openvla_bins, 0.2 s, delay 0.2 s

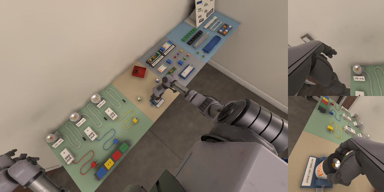R 116 4 965, 1 36 93, -90 42 -15, 48, tips 15 16 124, 23 80 125, 5 79 125, -12 42 57, -28 41 52. L -599 302 565, -12 22 97, 96 29 5, 96, tips 15 12 123, 26 -105 124, 5 -106 125, -16 -106 122, -40 -102 103. Base. Camera 998, 0 -36 -93

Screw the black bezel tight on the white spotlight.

128 128 128 128 155 200 91 128 120 131 128 132 129 128 133 129 128 129 127 128 128 127 128 128 128 128 128 128 255 128 128 128 128 128 128 128 128 128 128 128 128 128 128 128 128 128 128
